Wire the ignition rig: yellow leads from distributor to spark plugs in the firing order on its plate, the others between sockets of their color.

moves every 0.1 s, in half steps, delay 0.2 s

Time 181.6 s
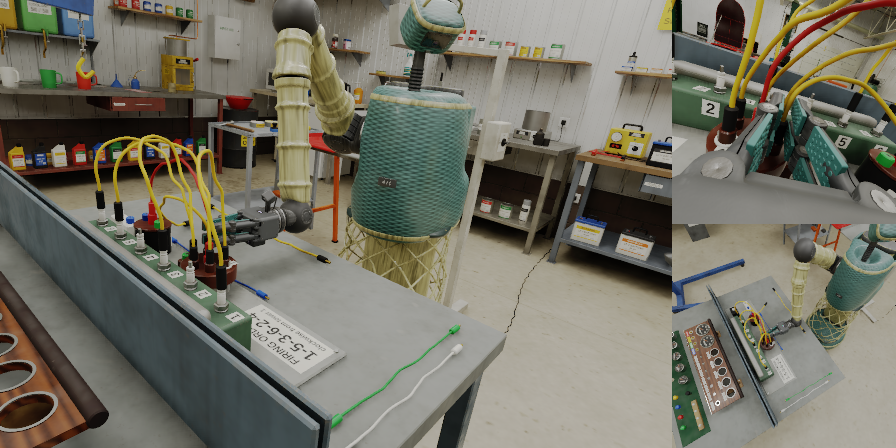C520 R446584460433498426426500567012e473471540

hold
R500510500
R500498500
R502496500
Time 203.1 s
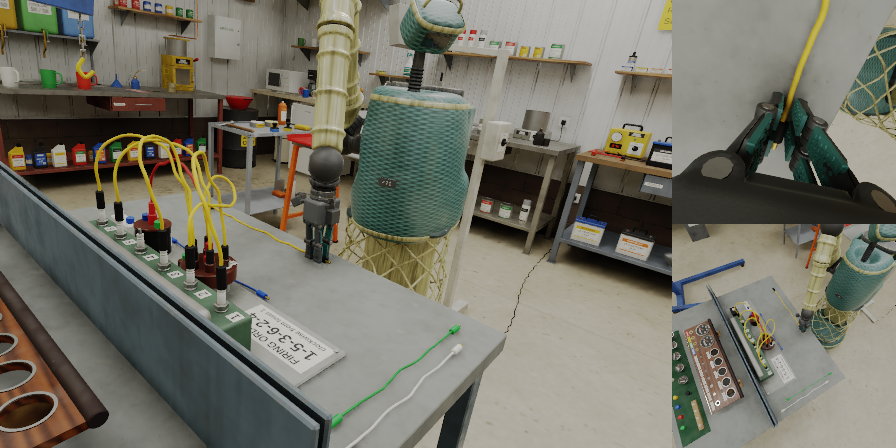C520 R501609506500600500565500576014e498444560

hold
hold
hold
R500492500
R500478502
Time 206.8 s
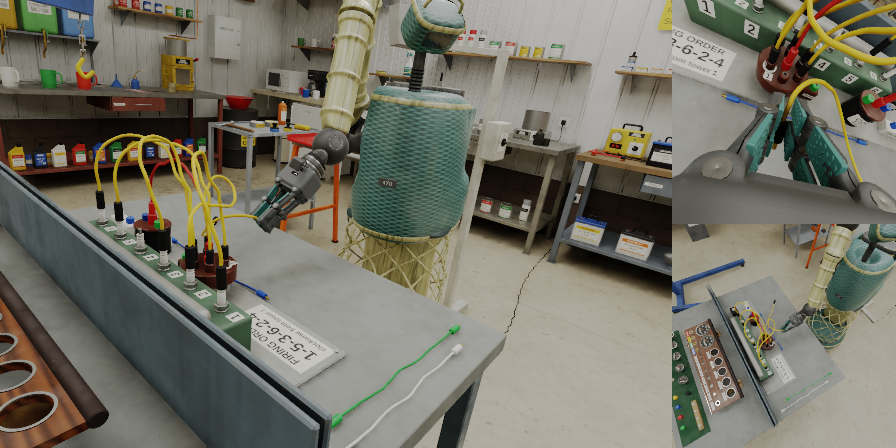C520 R469579476443564449425485565012e514438567

R472474466456492520500e370538475
R461486457461494517500e358554468
R453498449470496513500e375562464
R456504447477498511500
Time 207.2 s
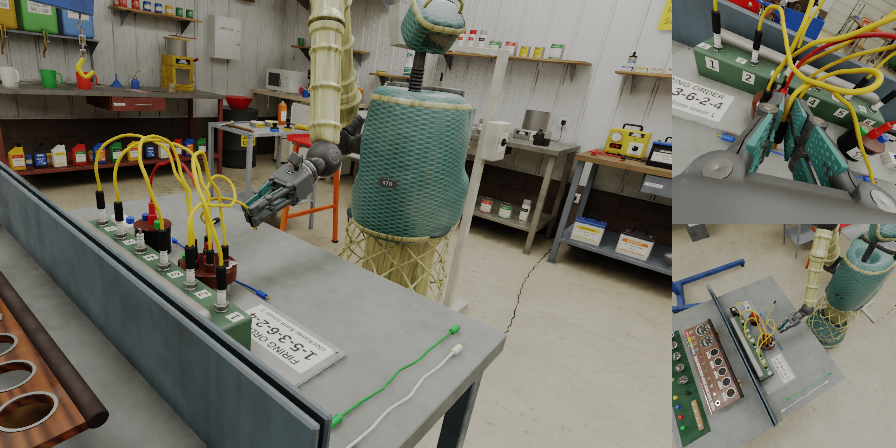C520 R464573470441539429422495563012e490442565

R463508449482500508500
R471506462488500505500
R477506476493500502500
R488502489
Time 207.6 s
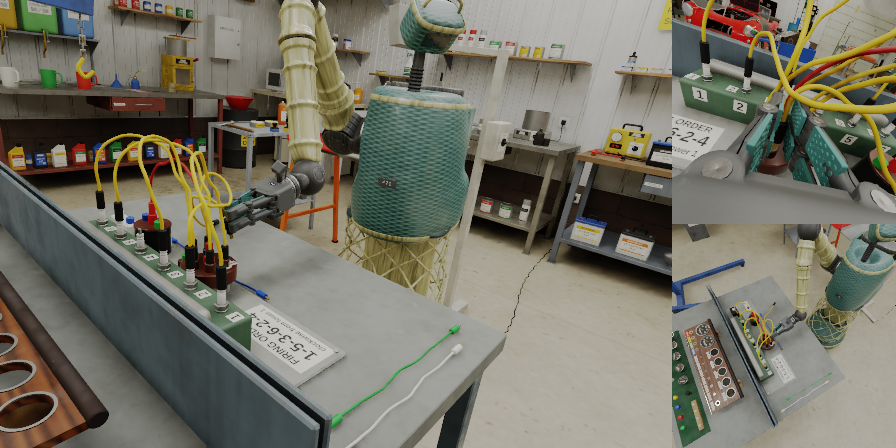C520 R455574459439523424422500562012e472454557

hold
hold
hold
hold
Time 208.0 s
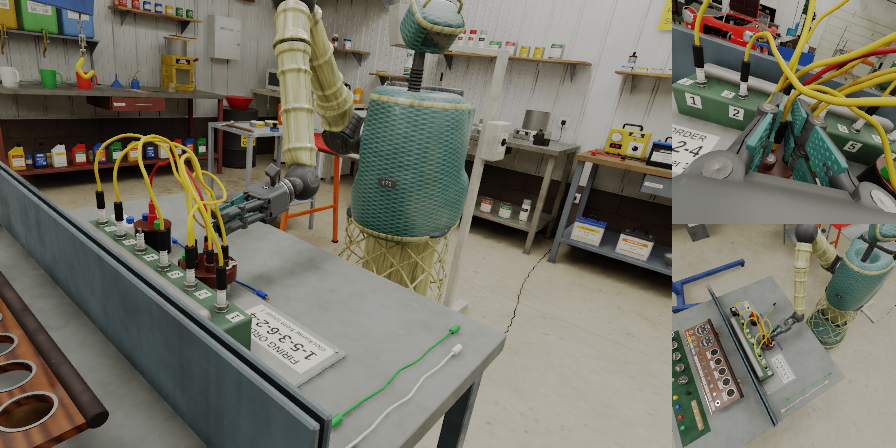C520 R453575456439521423422501562012e470457555

hold
hold
hold
R503504505492500508500
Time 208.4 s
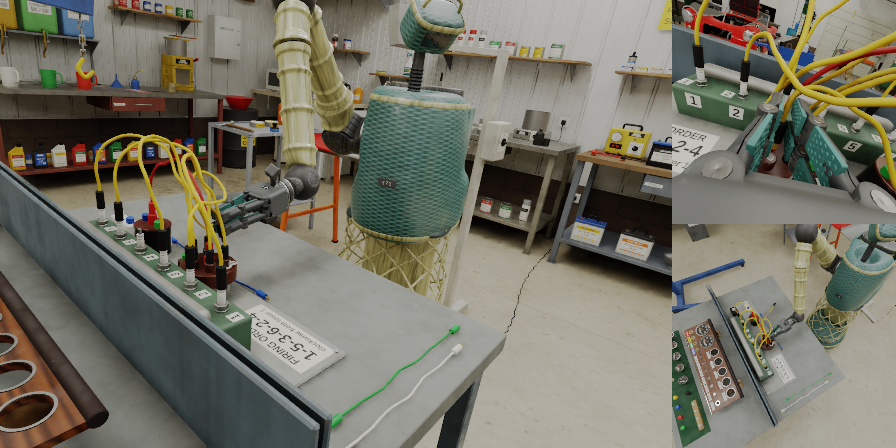C520 R453575457439521423422501562012e470457555

R506506508481500516500
R509510506476500521500
R507510506479500519500
R505516505487500511500
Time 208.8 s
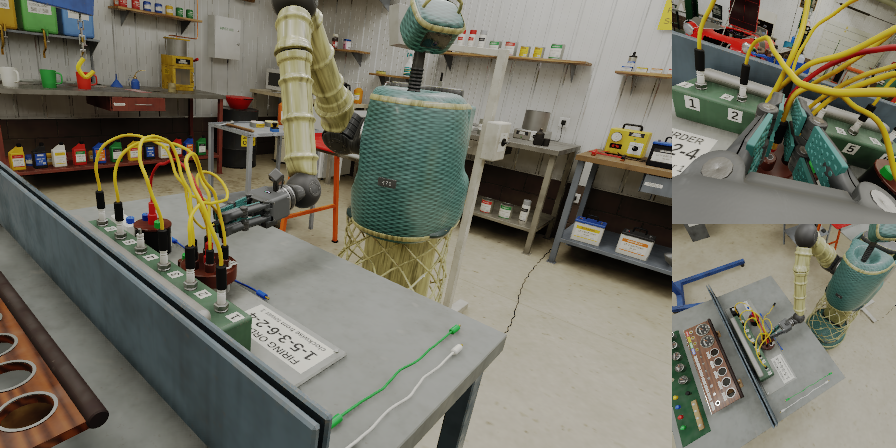C520 R453576458438510422422500562012e471459552

R503520503495500505500
R500522500
R500520500
R502512500
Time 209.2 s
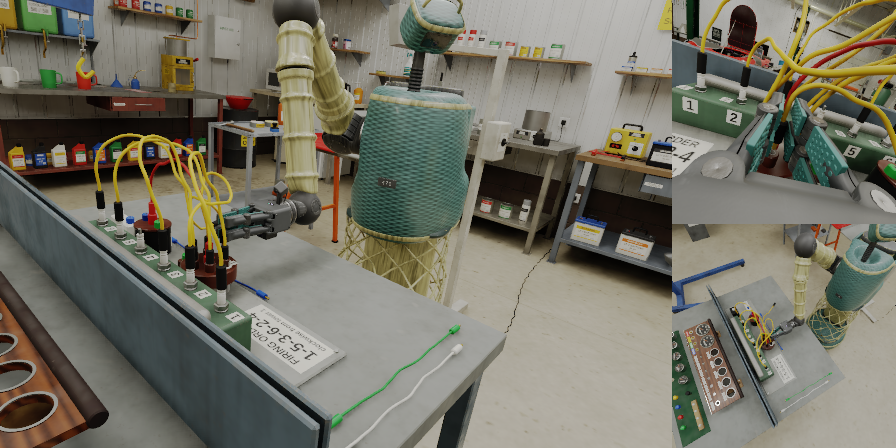C520 R454579458438499422422500562012e473467544

hold
hold
hold
hold
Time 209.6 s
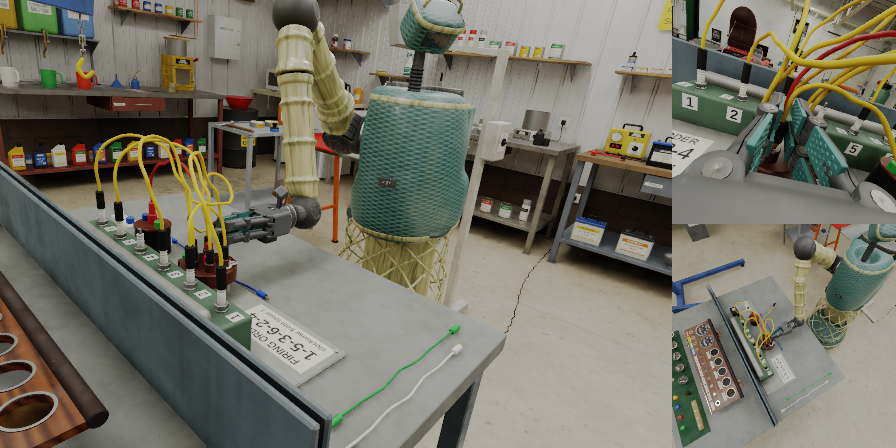C520 R454581459438498422422500562012e473469542

R500512500
R500516500
R500522500
R500524500
R498516500505500497500
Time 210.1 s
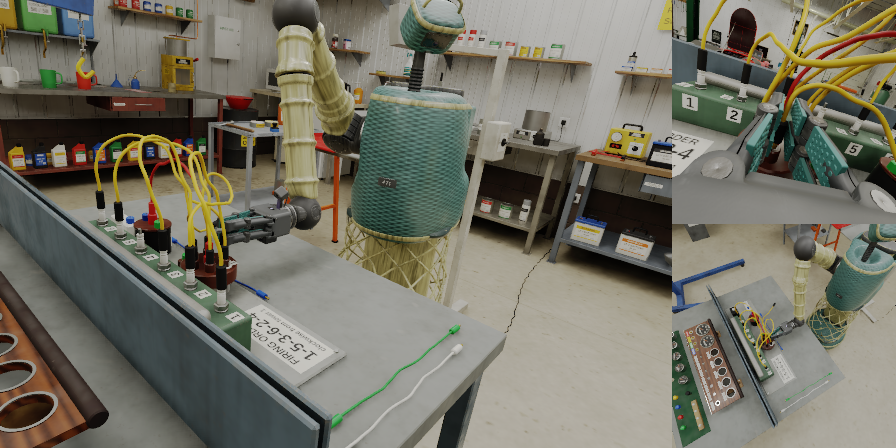C520 R454581459438497422422500562012e473469541

R499516498
R500520498
R502524500
R500520500
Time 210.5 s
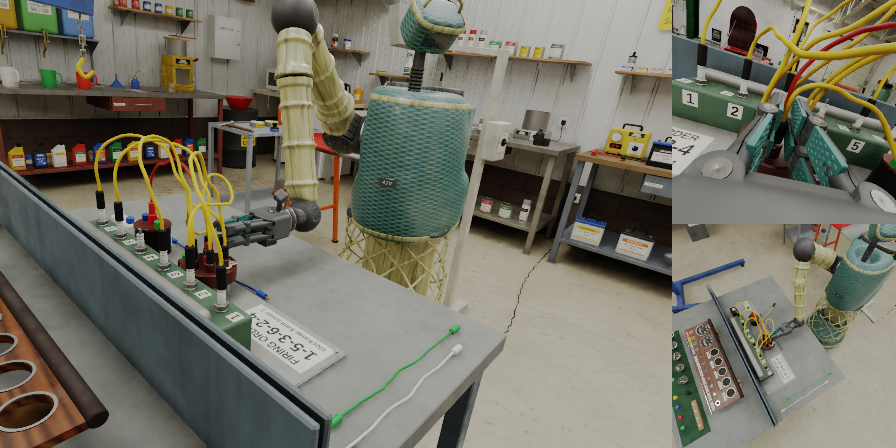C520 R454583459438498422422500562012e473471540

R500520500
R500522500
hold
hold
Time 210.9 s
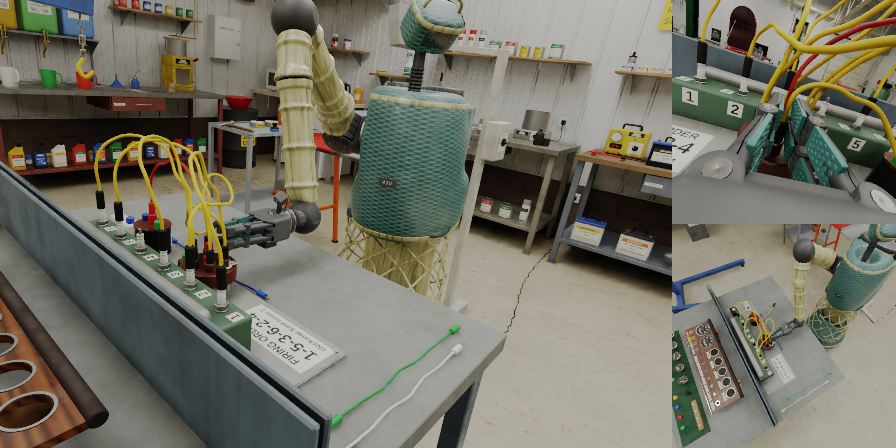C520 R454584459438498422422500562012e473472540

R499500498
R500498500
hold
hold
R500498500500500498510
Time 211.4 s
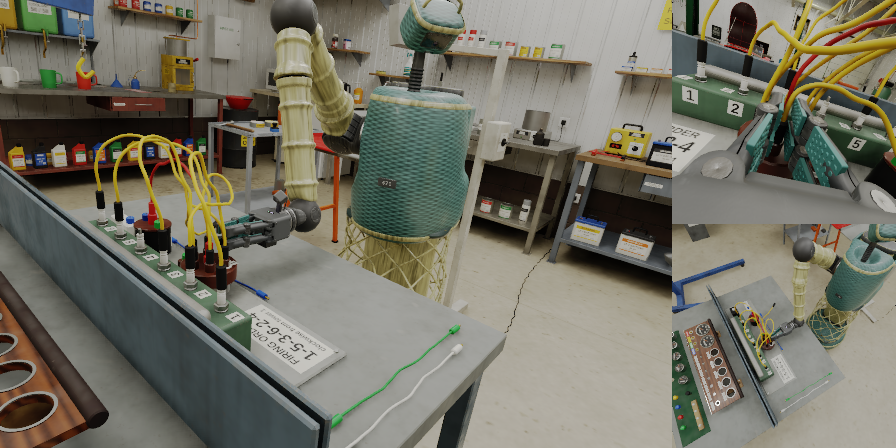C520 R454584458438500422422500562012e472470541

R500498500500500498509
hold
R502500500
hold
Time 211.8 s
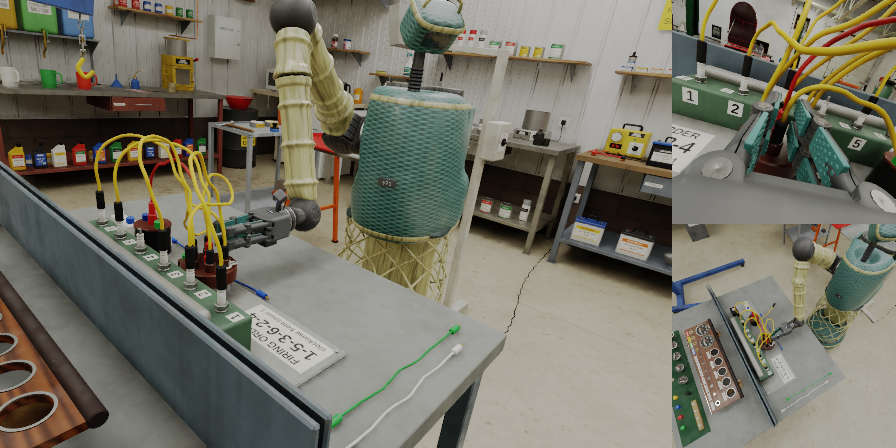C520 R454584458438500422422500562022e472470541

hold
hold
R504498507
R511494515
R520488526
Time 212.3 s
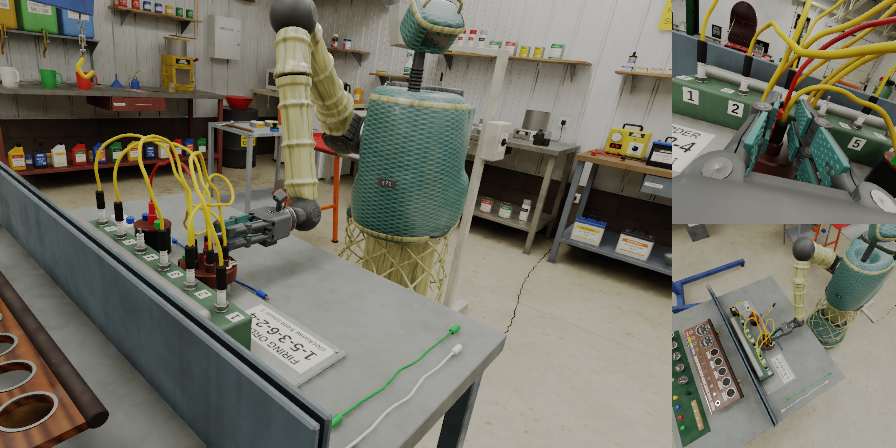C520 R454584459438501422422500562022e472470541

R528486536500500502500
R538480547
R542474554500500500503
R544472561505500497500
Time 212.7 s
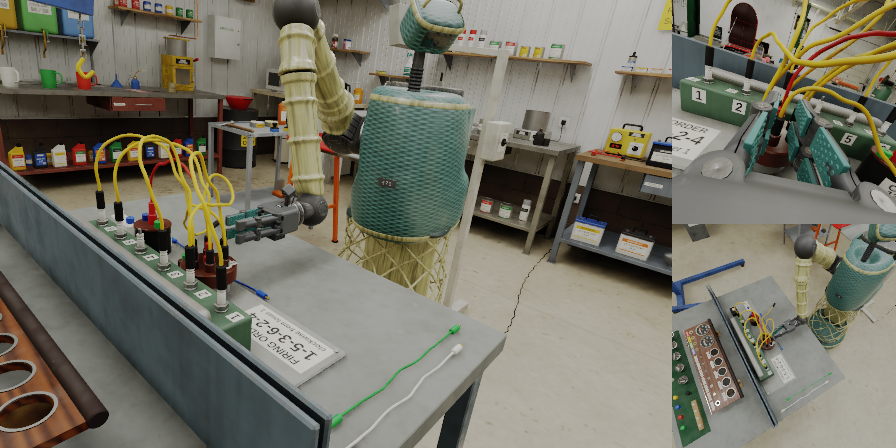C520 R459581465438500421421500562022e474467543

R538472563511500497504e516450543
R523476557521498491500e502436566
R504482550533498484500e481426592
R486488546547500479500e468420618
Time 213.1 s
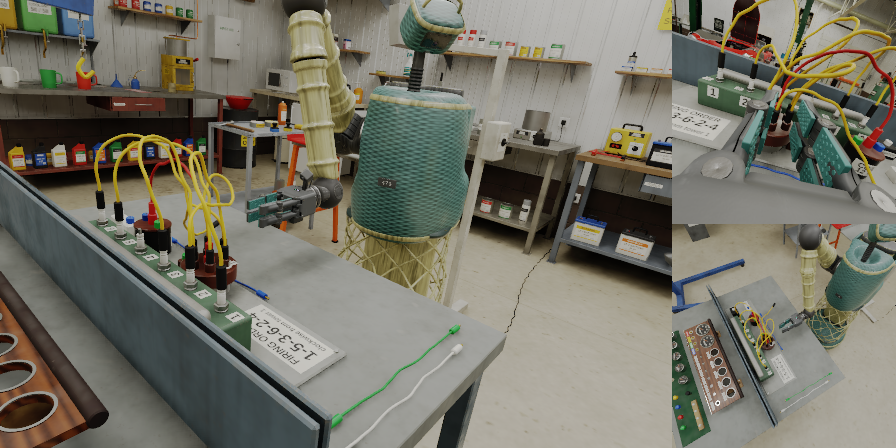C520 R468575478439507421421498561028e477459550

R477492542556500475504e470422633
R473494541560500474500e492428630
R474494539558502474500e528434608
R479496532549502477500e553448574
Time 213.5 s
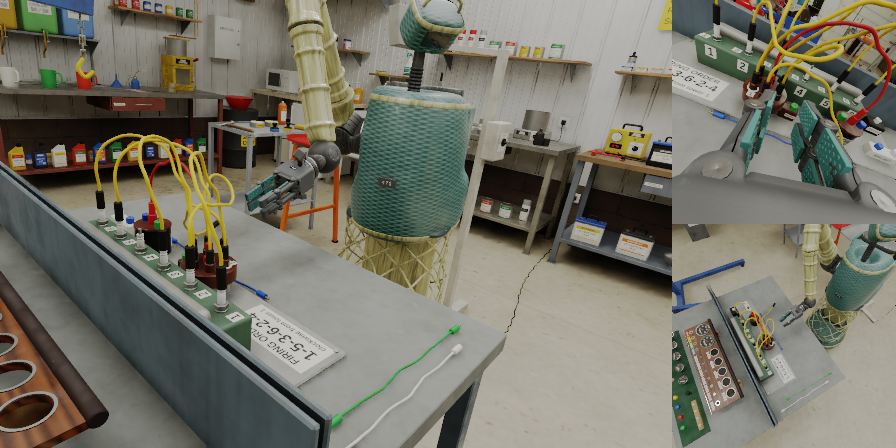C520 R465573488443543430420489559032e472443573

R486496523537502483500e568462542
R484498521533502486500e568472524
R482496520531504485503e532484521
R482498522531504485500e466498527
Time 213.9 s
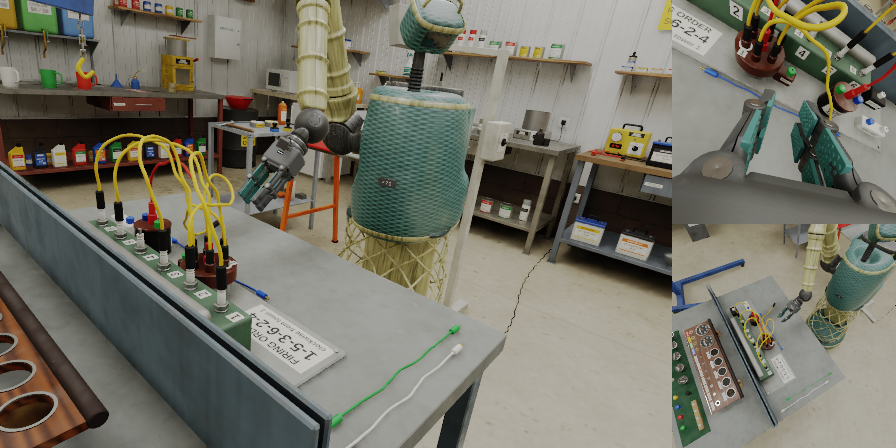C520 R460572495451571450418482555032e481432590

R481504524533502484500e410514531
R479506526533502484500e390526528
R478504531537504483500e376538526
R473504541547504479500e366552522
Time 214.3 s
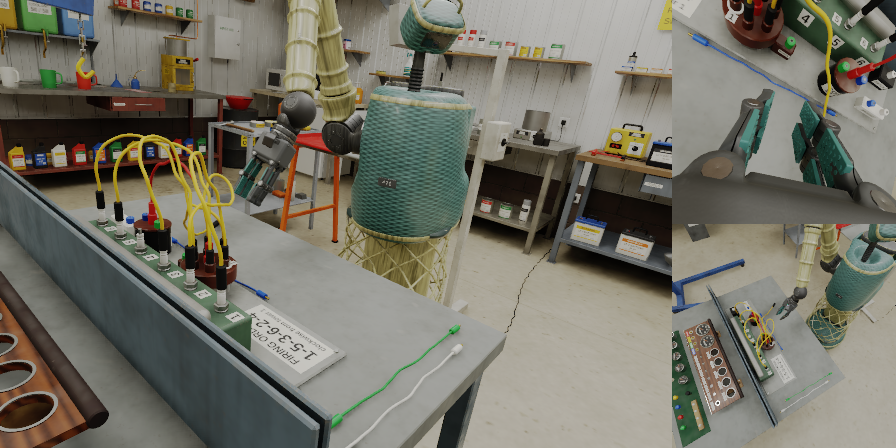C520 R456572500459586469417479552035e477431596

R467508549554504473500e371562512
R462510552557504471500e388566500
R461512556555500471500
R457514561552494468500
